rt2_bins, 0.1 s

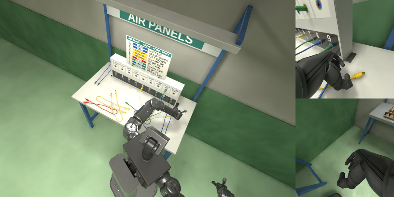R 389 -375 1052, 10 61 -78, 64 -64 -42, 14, tips 14 21 90, 14 58 92, 5 37 62, -8 34 56, -18 33 50. L 681 247 855, 54 -13 -83, -18 -98 3, 14, tips 14 -21 91, 14 -58 91, 5 -37 63, -9 -34 55, -18 -33 50. Base. Camera -175 -158 2212, 41 42 -81, 80 -59 10

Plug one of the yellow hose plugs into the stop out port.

0 128 128 128 128 128 128 211 128 128 128 128 128 128 128 128 128 128 128 128 128 128 128 130 127 125 130 127 128 211 128 128 128 128 128 128 128 128 128 128 128 128 128 128 128 128 128 128
